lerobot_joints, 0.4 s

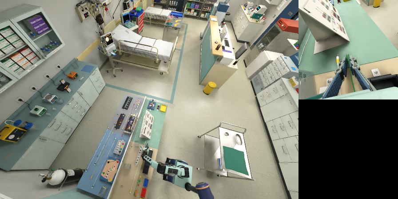R joints -12 57 -20 90 -44 43 -56, 583 -209 884, 3 -70 -72, -100 -5 0, 10. Torso joints 400. Base. Camera 547 107 2764, 12 -53 -84, -95 -30 5
{"j1.pos": -12.2, "j2.pos": 57.2, "j3.pos": -19.5, "j4.pos": 89.8, "j5.pos": -43.8, "j6.pos": 42.6, "j7.pos": -56.2, "grip.pos": 7, "t1.pos": 399.7, "forward.pos": 0.0, "left.pos": 0.0, "turn_left.pos": 0.0}

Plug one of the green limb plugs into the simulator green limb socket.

{"j1.pos": -13.5, "j2.pos": 48.6, "j3.pos": -18.3, "j4.pos": 91.3, "j5.pos": -42.4, "j6.pos": 49.0, "j7.pos": -60.7, "grip.pos": 0, "t1.pos": 400.0, "forward.pos": -0.1, "left.pos": -0.1, "turn_left.pos": 0.0}
